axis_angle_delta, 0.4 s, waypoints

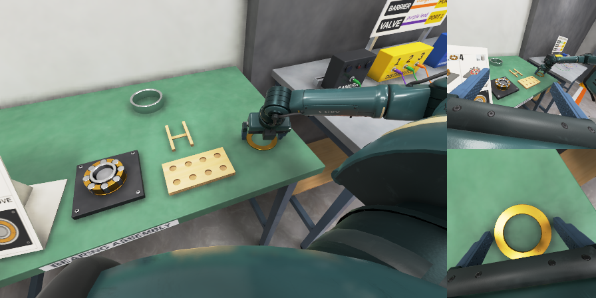R 455 -410 15, 35 -21 -91, -51 -86 0, 110. L 288 317 309, 56 -83 -7, -83 -56 3, 110. Base. Head -31 48. Camera 97 -41 497, 57 -35 -74, -52 -85 0

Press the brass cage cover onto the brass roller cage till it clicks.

right position: 0.0 0.1 -0.1; gripper: 9.0
left position: 0.0 0.0 0.0
base: 0.0 0.0 0.0
head: 0.1 -0.1
